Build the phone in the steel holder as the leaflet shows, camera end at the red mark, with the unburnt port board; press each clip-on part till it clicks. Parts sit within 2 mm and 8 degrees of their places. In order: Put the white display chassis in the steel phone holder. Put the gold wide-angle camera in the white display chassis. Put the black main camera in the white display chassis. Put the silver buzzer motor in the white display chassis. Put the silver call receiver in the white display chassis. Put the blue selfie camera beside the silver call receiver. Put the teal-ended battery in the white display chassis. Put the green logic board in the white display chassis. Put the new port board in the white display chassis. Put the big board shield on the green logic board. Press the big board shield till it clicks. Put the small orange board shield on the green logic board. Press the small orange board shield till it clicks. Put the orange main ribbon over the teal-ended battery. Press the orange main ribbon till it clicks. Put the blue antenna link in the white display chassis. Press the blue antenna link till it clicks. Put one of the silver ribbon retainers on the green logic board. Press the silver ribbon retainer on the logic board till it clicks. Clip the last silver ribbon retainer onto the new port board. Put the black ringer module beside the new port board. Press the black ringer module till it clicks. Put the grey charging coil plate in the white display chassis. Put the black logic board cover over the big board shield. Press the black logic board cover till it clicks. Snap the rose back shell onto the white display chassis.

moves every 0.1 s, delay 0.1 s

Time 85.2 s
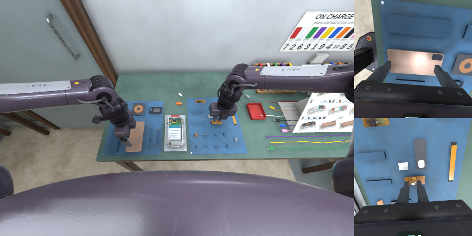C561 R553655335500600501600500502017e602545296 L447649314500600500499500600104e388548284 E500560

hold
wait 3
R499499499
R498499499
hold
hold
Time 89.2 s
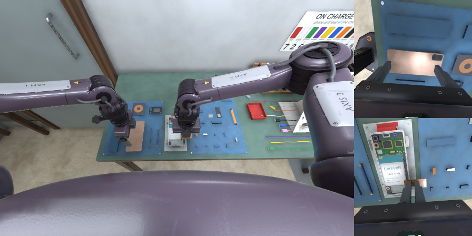C561 R508651311500600500600500501008e576549308 L447649314500600500499500600104e388548284 E500560

R477503486
R487503491
R495503496500499501500
R500503498
hold
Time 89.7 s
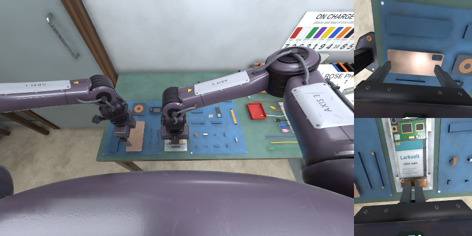C561 R499653306500600500600500502008e566553310 L447649314500600500499500600104e388548285 E500560

hold
hold
R500504500
R500507500
R501505500
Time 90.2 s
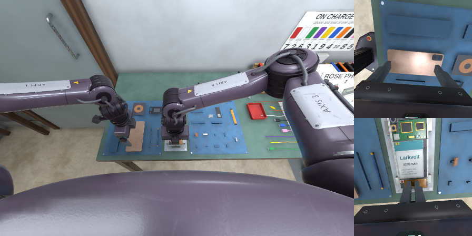C561 R499655306500600500600500502008e566554310 L447649314500600500499500600104e388548285 E500560

R501501499
R502500498
R503500497
hold
R501501498
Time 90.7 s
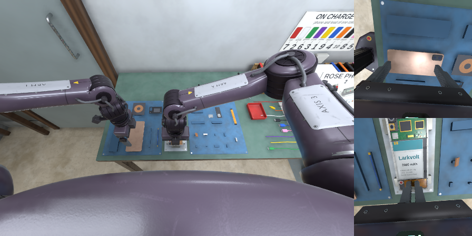C561 R500656306500600500600500502008e566555309 L447649314500600500499500600104e388548285 E500560

R501502498
R501502499
hold
hold
R501499499
hold
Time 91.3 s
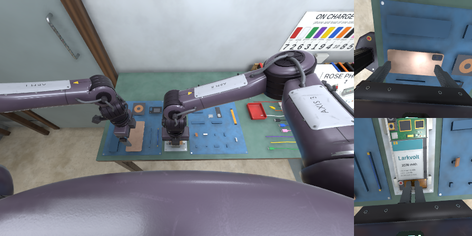C561 R500657306500600500600500502008e566555310 L447649314500600500499500600104e388548285 E500560

hold
hold
R501500499500500500510
R501500499500500500505
hold
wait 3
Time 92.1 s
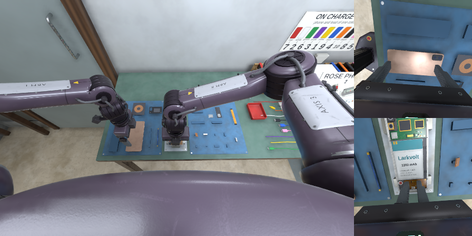C561 R500657306500600500600500502013e566555309 L447649314500600500499500600104e388548285 E500560

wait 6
R502496499500501500500
R503492500500503500514
R509489506500511500500
R517489513501520500500
R528491521501528500500
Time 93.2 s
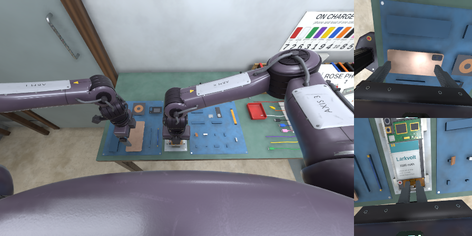C561 R501654307500600500600500494013e568554309 L447649314500600500499500600104e388548285 E500560

R536493528500534500500
R539495531500536500500
R540497531500535500500
R540499531500535500500
R540500531500536500500e523498490
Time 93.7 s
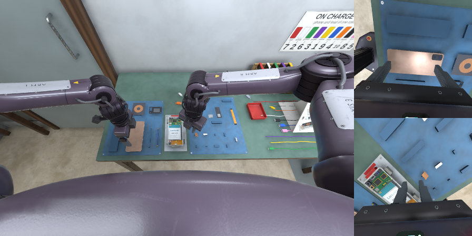C561 R520651322500600500577500437027e585553305 L447649314500600500499500600104e388548284 E500560

R540502531500536500500
R539503531500535500500
R535504528501531500500
R530504524501526500500
R521504516500519500500
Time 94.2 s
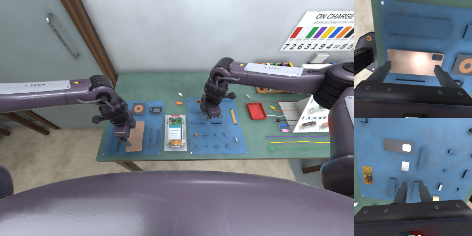C561 R541652340500600500522500402027e595554299 L447649314500600500499500600104e388548284 E500560

R513503509500512500500
R506503504
R502502501
R500501499
hold
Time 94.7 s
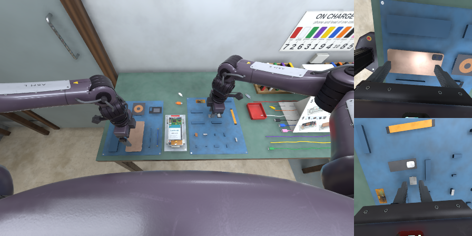C561 R547654345500600500502500400027e597556298 L447649314500600500499500600104e388548284 E500560

hold
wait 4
R499499499
hold
hold
hold
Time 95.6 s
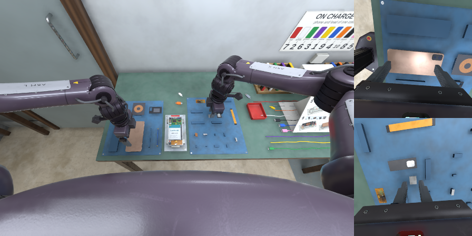C561 R547655345500600500502500400027e596556298 L447649314500600500499500600104e388548284 E500560

R501504498
R501509498
R501510499
R501509499
R500508499
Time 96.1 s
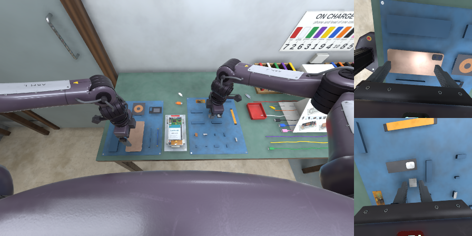C561 R547658345500600500502500400027e596557298 L447649314500600500499500600104e388548284 E500560

R500506499
R500503499
hold
hold
R500499499500500500483
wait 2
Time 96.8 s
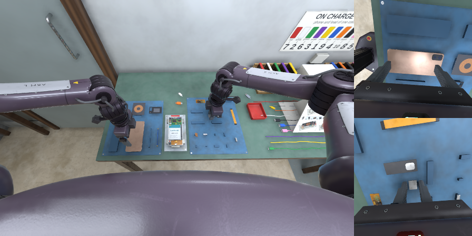C561 R547661345500600500502500400027e595559299 L447649314500600500499500600104e388548284 E500560

hold
hold
hold
R500495499
R499490498
R490485497
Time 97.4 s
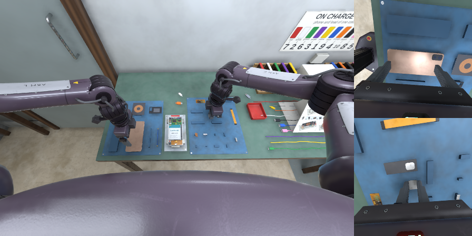C561 R547660345500600500502500400018e595558299 L447649314500600500499500600104e388548284 E500560

R479482495
R466483492e482493511
R456487490
R451493489500501499500
R450497489
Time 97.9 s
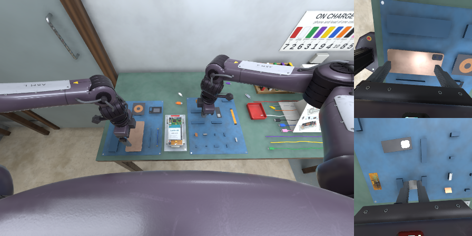C561 R533652342500600500502500400018e589555303 L447649314500600500499500600104e387548284 E500560

R451500489
R452501489
R456502490
R463503492
R474503494
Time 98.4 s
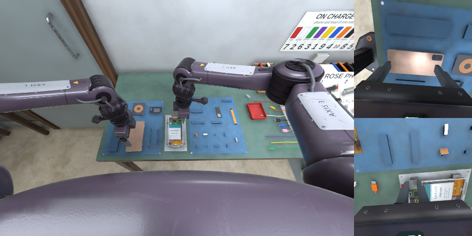C561 R506652337501600500501500400018e569559308 L447649314500600500499500600104e388548284 E500560

R485503496
R494503497
R500502498
R501501499
hold
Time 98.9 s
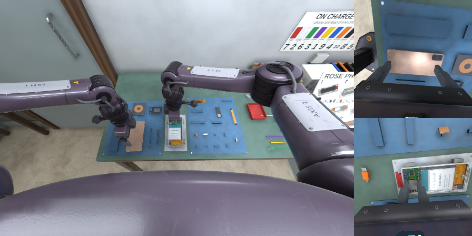C561 R498654335501600500501500400018e562561308 L447649314500600500499500600104e388548284 E500560

hold
hold
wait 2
R502499499
R503499499
hold
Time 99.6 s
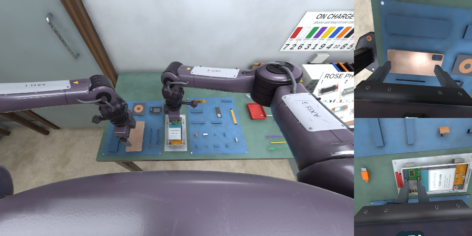C561 R498654335501600500501500400018e562561308 L447649314500600500499500600104e388548284 E500560

hold
hold
R500502499
R500505500
R500505499
R501503499
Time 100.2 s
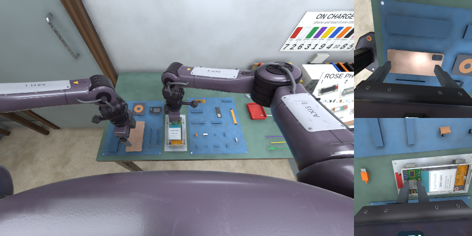C561 R498655335501600500501500400018e562562308 L447649314500600500499500600104e388548284 E500560

R501501499
hold
hold
R501500499500500501510
R501500499500500501505
hold
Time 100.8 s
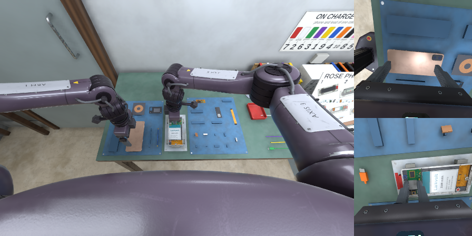C561 R498656335500600500501500400018e562562308 L447649314500600500499500600104e388548284 E500560

hold
hold
hold
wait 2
R501497499
R501495499500500500477
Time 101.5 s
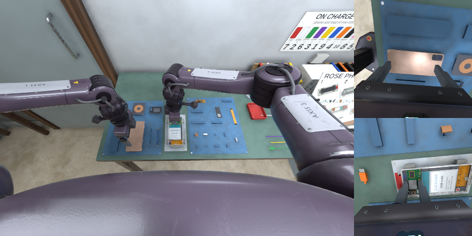C561 R498656335500600500501500400023e562562308 L447649314500600500499500600104e388548285 E500560

R501495499
R501496499e498495501
R501498499
R500501499
R500502499
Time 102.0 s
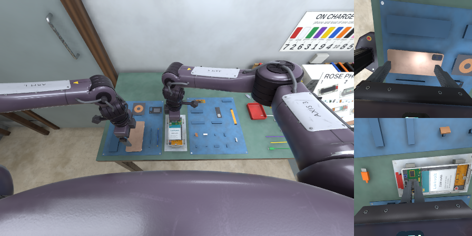C561 R498655335500600500501500400005e562561309 L447649314500600500499500600104e388548284 E500560

R501502499
R501503499
R501504499
R501505498
R501506498
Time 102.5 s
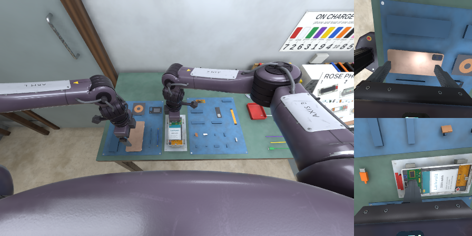C561 R498656336500600500501500400000e562561309 L447649314500600500499500600104e388548285 E500560

hold
R501505499
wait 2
R501502499
R501499499
R502495498
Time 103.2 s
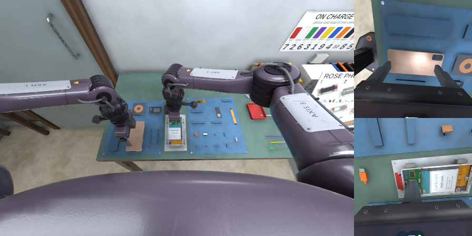C561 R498657336500600500501500400000e561562309 L447649314500600500499500600104e388548285 E500560

R503491497501501501527
R509490494501500504500
R518491489500500508500
R529493483499500512500
R537495478499500515500
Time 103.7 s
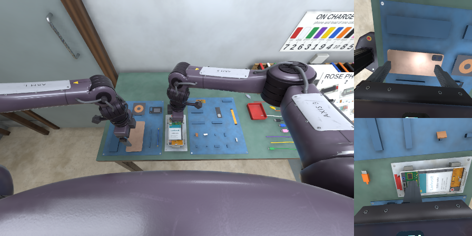C561 R502653333494600500501500400000e572561307 L447649314500600500499500600104e388548284 E500560

R541498475500500515500
R540500475500500515500
R536502477499500514500e554497460
R531503480499500512500e541497463
R521502487500500508500
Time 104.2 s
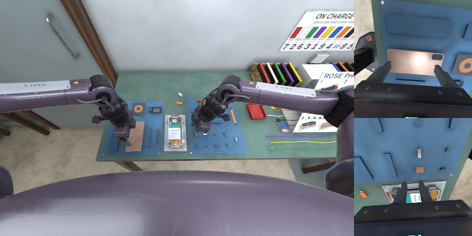C561 R522652321467595500501500400027e607562289 L447649314500600500499500600104e387548285 E500560

R513503492500500505500
R505503496
R501503498
R499502499
hold
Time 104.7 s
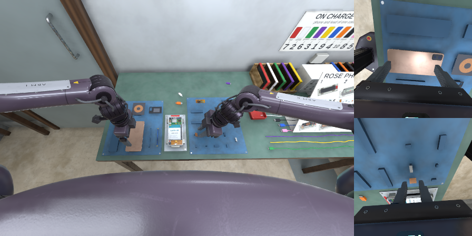C561 R529654317459591500501500400027e615562280 L447649314500600500499500600104e387548285 E500560

hold
hold
R500499499
hold
R499499500
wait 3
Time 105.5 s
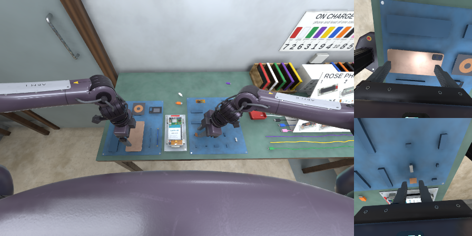C561 R528654317459591500501500400027e615562280 L447649314500600500499500600104e388548285 E500560

R498504499500499500500
R497508498
R496509498500499500500
R497508499
R497507499
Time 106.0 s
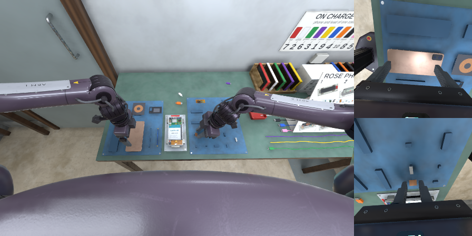C561 R527657317459591499502500400027e613563281 L447649314500600500499500600104e388548285 E500560

R497506499
R499503499
hold
hold
R500499499500499500487
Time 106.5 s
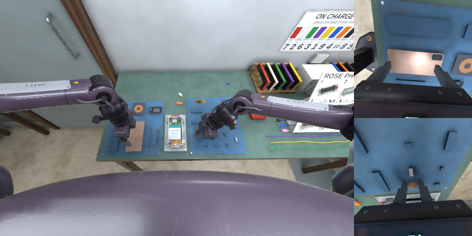C561 R526660317459591499502500400027e612565282 L447649314500600500499500600104e388548285 E500560

hold
hold
hold
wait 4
R500498499
R500496499
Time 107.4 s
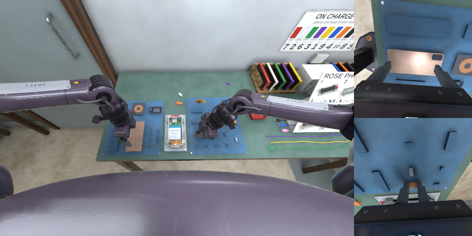C561 R526659317459591499503500400019e612565282 L447649314500600500499500600104e388548285 E500560

R500494499500501498500
R501494498500500494500
R502496496501500490500
R502499495501500486500
R503500495500500483500
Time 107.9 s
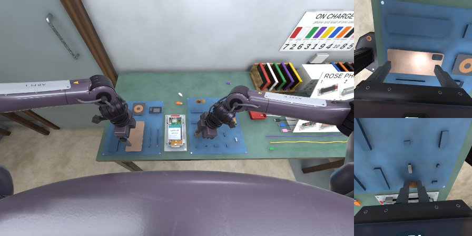C561 R527657316470595500502500400019e610564285 L447649314500600500499500600104e387548285 E500560

R503500494500500482500e471495527
R503500494501500483500
R503500495501500483500
R503500495500500483500e462495524
R503499495500500484500e461490523
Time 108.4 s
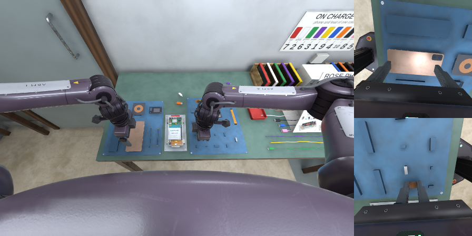C561 R528658314501600500503500400019e596562297 L447649314500600500499500600104e388548285 E500560

R502499496501500488500e470491516
R502500497501500493500e479492510
R502503498500500496500
R501506499e493499503
R500506499e496497502
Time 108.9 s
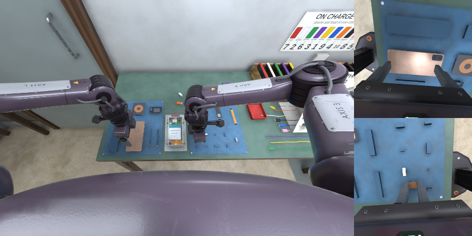C561 R529658313518598501503500400019e582558305 L447649314500600500499500600104e388548284 E500560

R501504499e497495502
Re499497501
hold
hold
hold
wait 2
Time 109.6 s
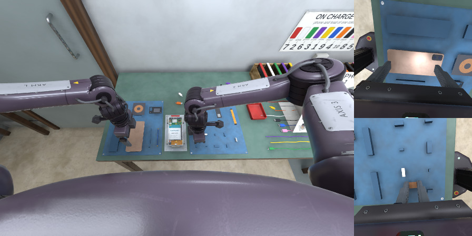C561 R529660312518598500503500400019e581557306 L447649314500600500499500600104e388548284 E500560

R501500499
hold
hold
hold
R501499499500500500510
R501499499500500500508
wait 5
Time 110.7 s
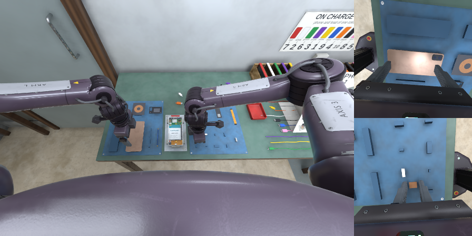C561 R529660312518598500503500400027e581557306 L447649314500600500499500600104e388548284 E500560

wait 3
R500496499e499493502
R500491499500499501497e499488502
R501485499500498500500e498481503
R501483499500494500500e497479503
R500488499498482500500e498483502
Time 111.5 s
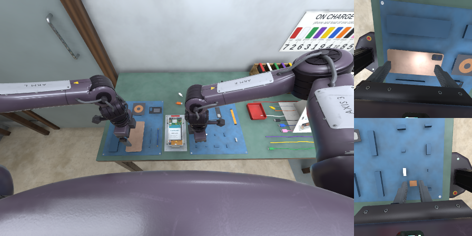C561 R529656312518598501505500400027e580552307 L447649314500600500499500600104e388548284 E500560

R501495500496470500500e498486502
R501499500496463501500e501490501
R501500499496460502500
R501499500495459503500
R501500499495459503500
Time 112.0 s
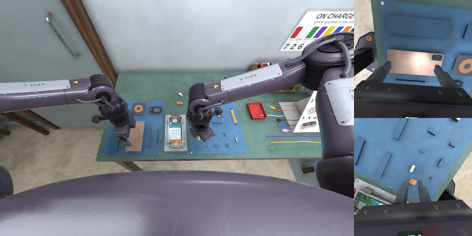C561 R529653313514599504563494423024e580544307 L447649314500600500499500600104e388547284 E500560

R500500499496459504500
R499500499495460505500
R500500499496464505500
R500500498497469505500e510500496
R500500498497478504500
